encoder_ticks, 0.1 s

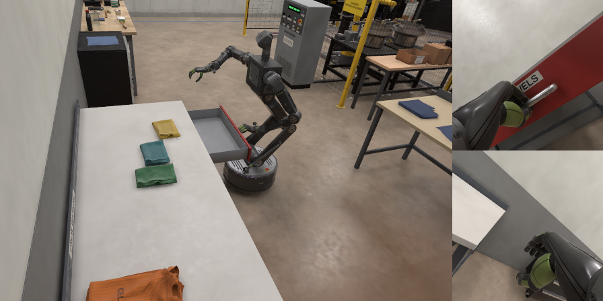R joints 61 83 -75 129 9 -55 85, 493 -347 954, 50 -7 -86, 85 -13 50, 47, tips 15 16 124, 21 78 125, 4 78 125, -13 78 122, -27 80 110. L joints -35 30 -36 99 56 59 -42, 270 188 702, 85 0 -53, -53 -1 -85, 0, tips 15 -49 121, 21 -53 125, 4 -48 122, -12 -49 120, -27 -62 109. Torso joints 386. Base. Camera 1163 2078 2001, -32 -75 -58, -94 34 8
2737,2991,1191,3521,2156,1426,3014,47,15,16,124,21,78,125,4,78,125,-13,78,122,-27,80,110,1648,2385,1640,3175,2682,2718,1566,0,15,-49,121,21,-53,125,4,-48,122,-12,-49,120,-27,-62,109,386,0,0,2048

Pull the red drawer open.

2737,2992,1191,3521,2155,1426,3014,48,15,15,124,21,77,125,4,78,125,-13,77,122,-27,79,110,1626,2391,1640,3189,2681,2723,1562,0,25,-72,108,20,-35,116,5,-45,121,-12,-48,120,-25,-61,109,386,0,0,2048
